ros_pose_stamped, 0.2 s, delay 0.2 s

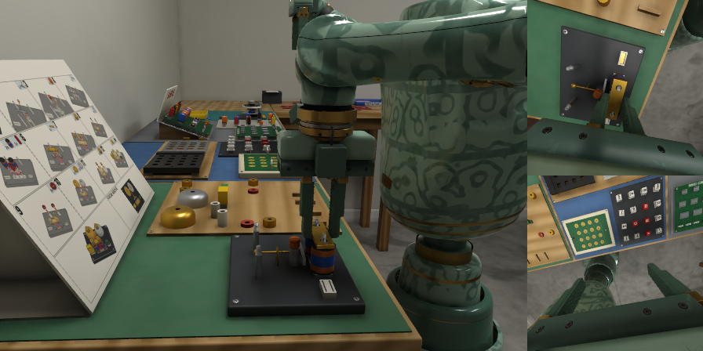R 331 -245 302, 0 0 -100, 0 -100 0, 110. L 385 401 60, 0 0 -100, -100 0 0, 24. Base. Camera 488 893 266, -6 -96 -27, -100 6 1
right_pose: {position: {x: 0.3314, y: -0.2449, z: 0.3025}, orientation: {x: -1.000, y: 0.000, z: 0.000, w: 0.000}}
right_gripper: {position: 0.1100}
left_pose: {position: {x: 0.3845, y: 0.4008, z: 0.0600}, orientation: {x: 0.708, y: -0.707, z: 0.002, w: 0.001}}
left_gripper: {position: 0.0237}
base: {forward: 0.0000, left: 0.0000, turn_left: 0.000}

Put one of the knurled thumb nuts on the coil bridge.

right_pose: {position: {x: 0.3316, y: -0.2450, z: 0.3024}, orientation: {x: -1.000, y: 0.000, z: 0.000, w: 0.000}}
left_pose: {position: {x: 0.3844, y: 0.3996, z: 0.0706}, orientation: {x: 0.709, y: -0.705, z: -0.002, w: -0.001}}
left_gripper: {position: 0.0361}
base: {forward: -0.0002, left: 0.0002, turn_left: 0.000}
